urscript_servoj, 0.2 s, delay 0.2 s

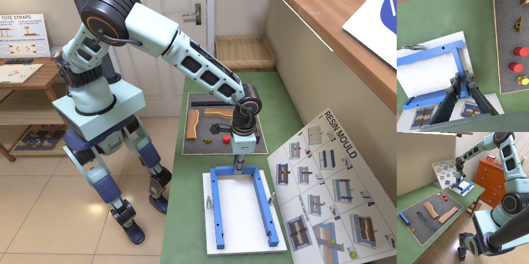R joints 2 51 31 90 -33 49 -1, 552 179 95, 0 0 -100, -68 73 -1, 11. Torso joints 406. Base. Camera 765 -234 709, -49 52 -70, 76 65 -4
servoj([0.0370, 0.8901, 0.5470, 1.5661, -0.5767, 0.8484, -0.0123])
rq_move(235)
set_torso([0.406])
set_base([0.000, 0.000, 0.0000])

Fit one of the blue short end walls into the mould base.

servoj([0.0302, 0.9072, 0.5368, 1.5643, -0.5846, 0.8328, -0.0074])
rq_move(255)
